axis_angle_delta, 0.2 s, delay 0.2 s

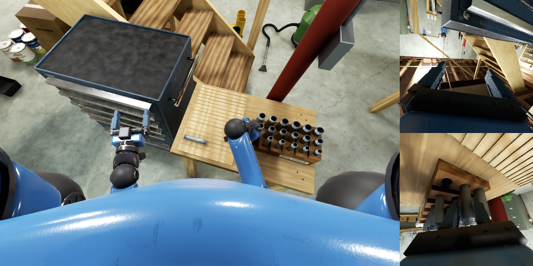R 415 -257 904, 32 -60 -74, 88 47 0, 35. L 397 244 1078, 99 9 -5, -9 100 0, 94. Base. Head 0 66. Camera 90 0 1601, 41 0 -91, 0 -100 0

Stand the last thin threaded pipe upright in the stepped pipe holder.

right position: -1.1 3.2 1.5; rotation: 0.94 -0.15 -0.30 9.3; gripper: 3.5
left position: 0.0 0.0 0.0
base: 0.0 0.0 0.0
